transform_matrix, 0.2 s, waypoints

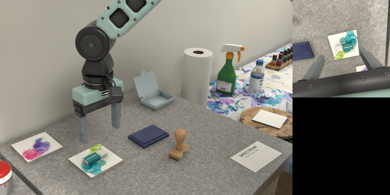R 668 254 93, 0 1 -100, 1 100 1, 87. Camera 130 665 515, 61 -65 -44, -72 -69 2
matrix: -1.000 0.010 0.003 0.668 0.010 1.000 0.007 0.254 -0.003 0.007 -1.000 0.093; gripper: 0.087

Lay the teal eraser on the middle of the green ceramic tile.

matrix: -1.000 0.002 0.009 0.657 0.002 1.000 -0.001 0.245 -0.009 -0.001 -1.000 0.119
